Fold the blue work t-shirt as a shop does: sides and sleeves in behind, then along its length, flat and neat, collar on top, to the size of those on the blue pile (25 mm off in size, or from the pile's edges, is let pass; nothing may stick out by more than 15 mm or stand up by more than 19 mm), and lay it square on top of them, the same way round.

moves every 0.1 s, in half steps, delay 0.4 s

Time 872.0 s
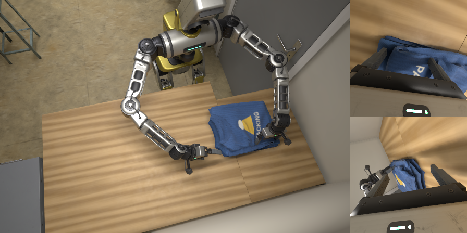C567 R553777315582558505443582496110e455731359 L631791338504598483403499476110e628723419

L519510503
L519508503
L519508505
L519510505
L519510505
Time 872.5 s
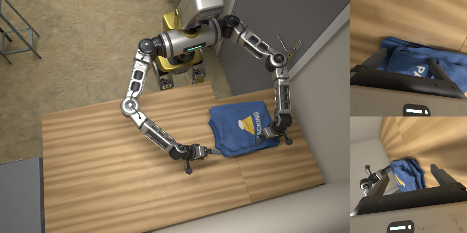C567 R553778315582558505443582496110e455731359 L633791338503598483403499477110e628723419

L519508505
L519510505
L519510503
L514508503
hold
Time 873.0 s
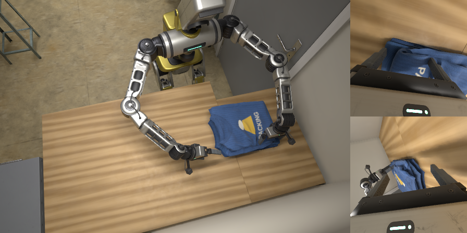C567 R553778315582558505443582496110e455731359 L636791339503598483403499476110e629724419

hold
hold
hold
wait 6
L507510501
hold
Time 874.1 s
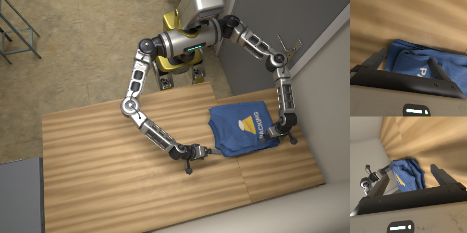C567 R553778315582558505443582496110e455731359 L638791339503598483403499476110e629724419

L511510504
L515512504
L518512505
L519512505
L520512506
L520510506
L520512506
L520512506
L522510506
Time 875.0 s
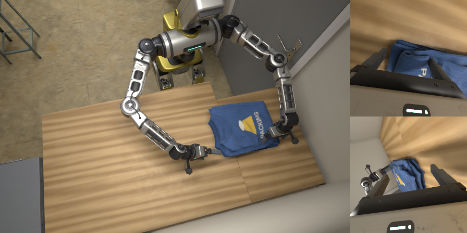C567 R553777315582558505443582496110e455731359 L640791340502598482403498476110e629724420

L522512506
L520512506
L520510506
L522510506
L522512506
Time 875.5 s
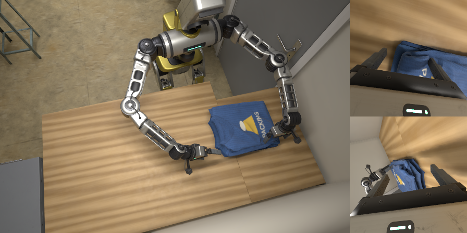C567 R553778315582558505443582496110e455731359 L644791341502598482403498476110e629725420

L520512506
L520512506
L518512505
hold
hold
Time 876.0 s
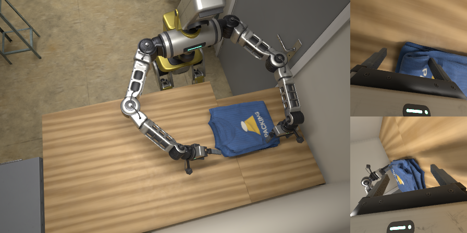C567 R553777315582558505443582496110e455731359 L647791341502598482403498476110e629725420

hold
hold
L511514504
L511516504
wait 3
L511516504
hold
hold
R514494503500502504483
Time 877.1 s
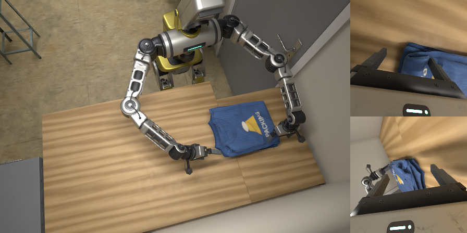C567 R553777315582558505443582496110e455731359 L648791342502598482403497476110e629725420

R527484508500506511461
R539480509501508513500 L511518504
R545480509499510513471
R554484514500510515500
R562486517501510517482
R568490516502510519500
R573494516501510517487
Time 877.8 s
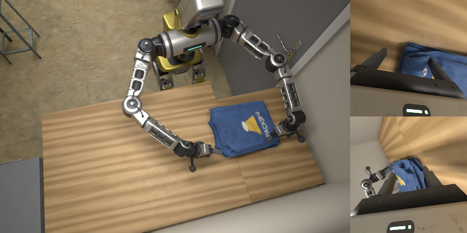C567 R558775317578562502438578498071e458726358 L648791342502598482403497476110e629726420

R578502518501512517500
R582508519501512517492
R583514520502510514500
R582520519502510514492
R580524518501508513500
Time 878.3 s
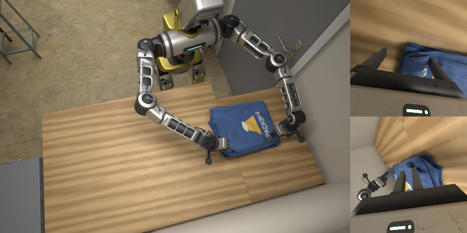C567 R576771322567574495426567506017e481712357 L648791342501598482403497476110e629726420

R575524517500508511500
R563526514501506508500
R553522512501506506500
R531514506
R512506501
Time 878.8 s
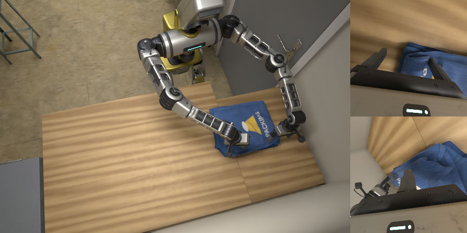C567 R596775327556582491419557513000e503714364 L648791342501598482403497476110e629726420

hold
hold
hold
hold
R503502497
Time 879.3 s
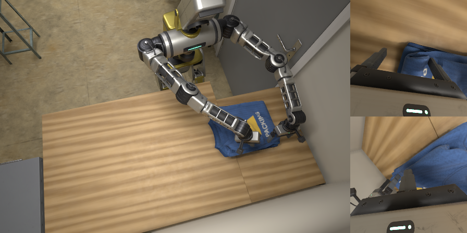C567 R607779330552585489417553517000e518721373 L648791342501598482403497476110e629726420

hold
hold
hold
R502508499
R502514499
R502518499
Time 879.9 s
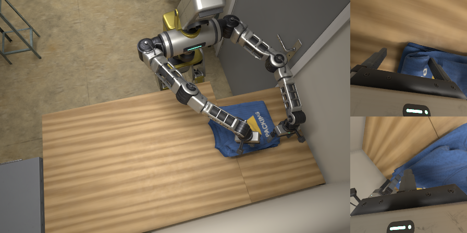C567 R607779330552585489417553517000e519721373 L648791342501598482403497476110e629726420

R501520497
R501524497
R502526499
R502524499
R500522500
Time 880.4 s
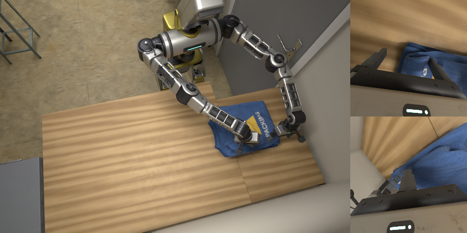C567 R607781330552585489417553517000e519722373 L648791342501598482403497476110e629726420

R500518500
R502516499
hold
hold
hold
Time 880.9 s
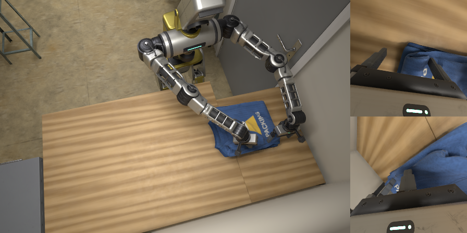C567 R607787330552585489417553517000e520726374 L648791342501598482403497476110e629726420

R501504497
R501506497
R502510499
R502510499
R499508498
R492508497
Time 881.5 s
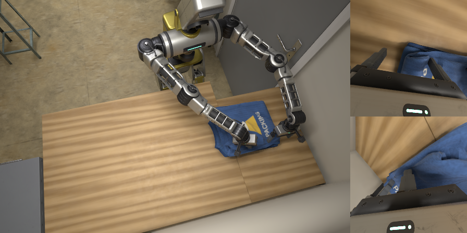C567 R607789330552585489417553517000e520728375 L648791342501598482403497476110e629726420

R484508494501498502500
R479508492
R478508490501500502500
R476508491
R476510491
